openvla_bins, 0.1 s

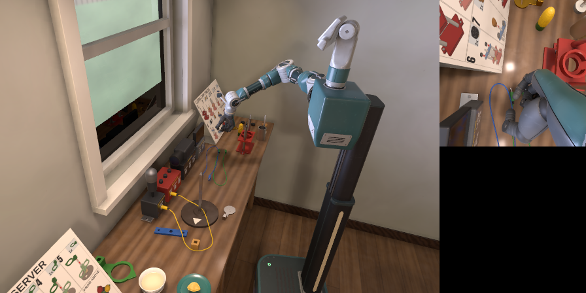R -8 -88 1800, -60 79 13, 45 19 87, 9, tips 18 30 107, 18 64 108, 6 43 74, -10 40 66, -21 39 60. Base. Camera 1006, 6 -85 -52

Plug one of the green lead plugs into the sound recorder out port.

129 131 129 132 140 133 24 128 128 128 128 128 128 128 128 128 128 128 128 128 128 128 128 128 128
